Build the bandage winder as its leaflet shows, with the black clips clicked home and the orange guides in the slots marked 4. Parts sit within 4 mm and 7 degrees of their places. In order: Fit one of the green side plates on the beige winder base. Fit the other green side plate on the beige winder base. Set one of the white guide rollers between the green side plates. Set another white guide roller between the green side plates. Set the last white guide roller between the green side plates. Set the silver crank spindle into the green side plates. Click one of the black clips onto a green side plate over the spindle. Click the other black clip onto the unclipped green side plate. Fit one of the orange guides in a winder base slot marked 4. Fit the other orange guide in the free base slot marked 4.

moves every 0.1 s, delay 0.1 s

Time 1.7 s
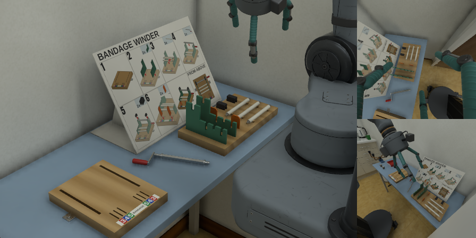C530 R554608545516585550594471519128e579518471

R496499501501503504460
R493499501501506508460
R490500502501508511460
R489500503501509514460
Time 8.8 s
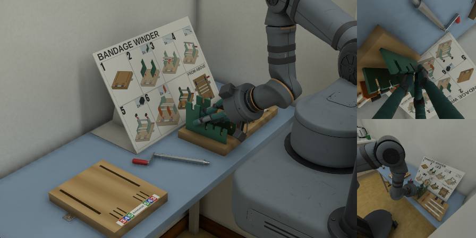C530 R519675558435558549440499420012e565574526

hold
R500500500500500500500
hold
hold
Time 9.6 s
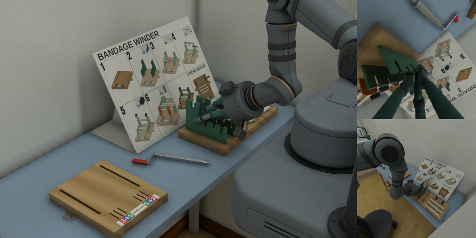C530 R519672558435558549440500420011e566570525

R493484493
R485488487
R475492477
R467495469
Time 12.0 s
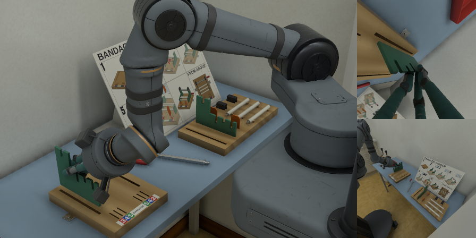C530 R443667484437560550438500422011e498564450

hold
R499500499
hold
hold
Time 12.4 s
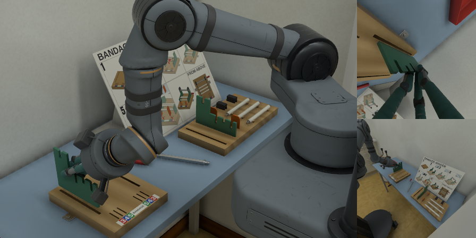C530 R442667483437560550438500421011e498565449

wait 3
R501502500
R501505499
R501506499500499499500
R502506499
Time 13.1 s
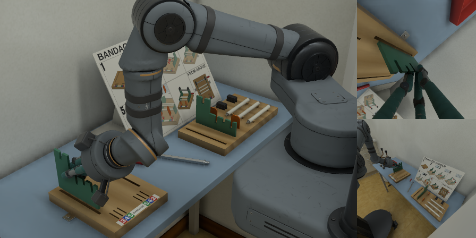C530 R442668483437560549438500421011e498566449

R502506499
R501505499
R499502499
R499502498
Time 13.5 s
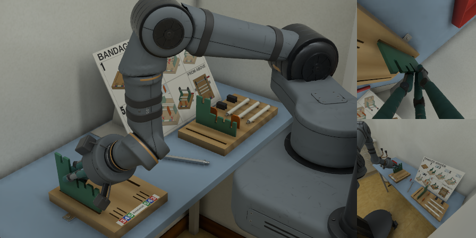C530 R443670483437560549439501421011e497568448

R498502498
R497501499
R498501500
R498502501
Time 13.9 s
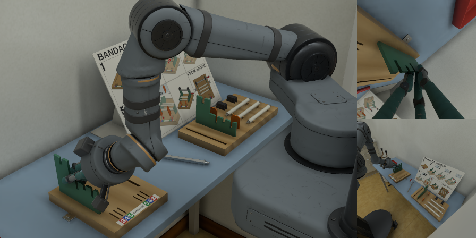C530 R442671482438560550439501421011e497568448

R499502501
R500502501
R500502501
hold
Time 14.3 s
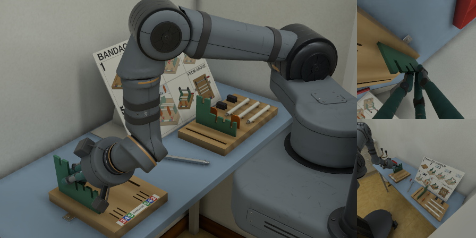C530 R442672483437560549439501421011e496569449

hold
hold
R501501500501500501500
R502503499502500502500
R502506499501500502500
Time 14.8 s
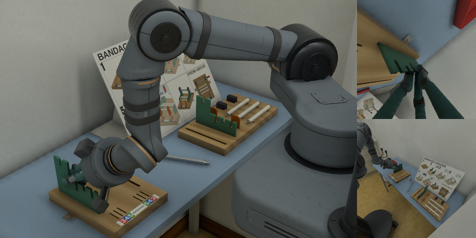C530 R442672483437559550439501421011e497571448

R501509500
hold
R500502500
hold
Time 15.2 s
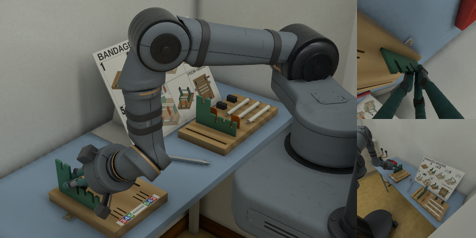C530 R442675483436558550439500421011e496573448

hold
R500501500500500500516
hold
hold
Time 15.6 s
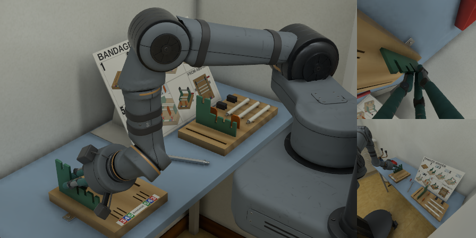C530 R443675483436558550439500421015e496574448

hold
hold
hold
hold
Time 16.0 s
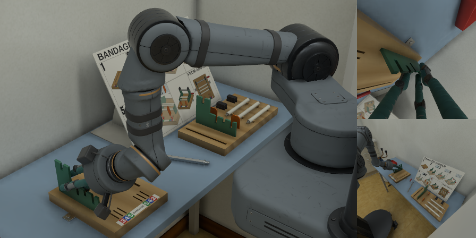C530 R442675483436558550439500421027e496574448

hold
R503495498
R508489495
R514481490
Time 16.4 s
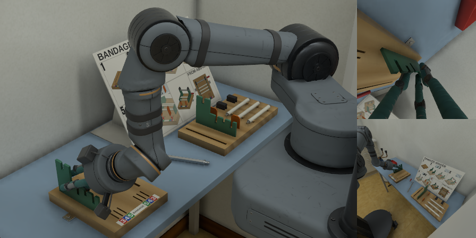C530 R443674482436558550439500421027e497571447

R519475489500500500505
R523476497
R526481508
R530488521
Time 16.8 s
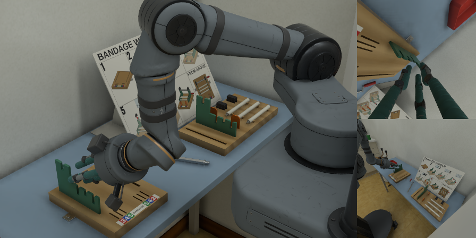C530 R452664479435558549439500421033e505561445

R534493531
R536496536
R537497537
R537497538
